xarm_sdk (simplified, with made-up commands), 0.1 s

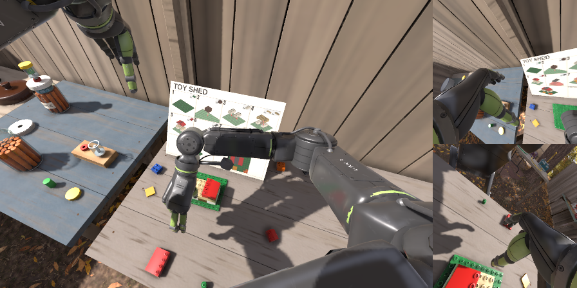R 318 6 99, -1 0 -100, -82 57 1, 90, tips 15 -6 124, 24 99 125, 6 100 126, -10 40 65, -21 39 59. L 528 56 431, 0 0 -100, -100 0 0, 96, tips 15 12 123, 21 -106 124, 4 -106 125, -13 -107 122, -28 -104 102. Base. Camera 98 -20 654, 62 -17 -77, -26 -96 0
right.set_servo_cartesian([318.3, 6.0, 99.2, 179.6, 0.0, -124.5])
right.set_gripper_position(797)
right.move_thumb(14.9, -5.6, 124.4)
right.move_index(24.0, 99.1, 125.5)
right.move_middle(6.2, 99.6, 125.5)
right.move_ring(-10.0, 40.3, 64.9)
right.move_little(-21.1, 38.6, 59.3)
left.set_servo_cartesian([528.2, 56.5, 431.2, 179.9, 0.1, -90.0])
left.set_gripper_position(850)
left.move_thumb(15.0, 12.0, 123.1)
left.move_index(21.1, -105.6, 124.2)
left.move_middle(4.0, -106.2, 125.3)
left.move_ring(-12.6, -106.9, 121.5)
left.move_little(-28.2, -104.4, 102.2)
base.move(0.0, 0.0, 0.0)

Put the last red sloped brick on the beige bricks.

right.set_servo_cartesian([287.3, 45.0, 95.3, 179.6, -0.1, -125.0])
right.set_gripper_position(799)
right.move_middle(6.2, 99.6, 125.6)
right.move_ring(-10.0, 40.3, 66.2)
right.move_little(-20.8, 38.6, 59.3)
left.set_servo_cartesian([528.2, 56.2, 431.1, 179.9, 0.1, -90.0])
base.move(-0.1, 0.1, 0.0)
